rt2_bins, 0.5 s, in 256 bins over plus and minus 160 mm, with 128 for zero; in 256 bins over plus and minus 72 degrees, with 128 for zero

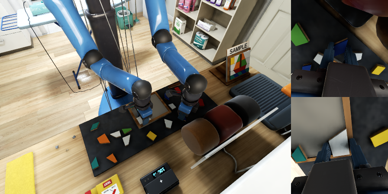R 530 -56 819, 0 0 -100, 100 1 0, 45. L 620 116 845, 0 0 -100, 50 -86 0, 25. Base. Camera 836 -210 1449, -53 29 -80, 48 88 0

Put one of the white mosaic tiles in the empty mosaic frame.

0 133 117 145 128 128 128 111 118 120 129 128 128 135 201 128 128 128
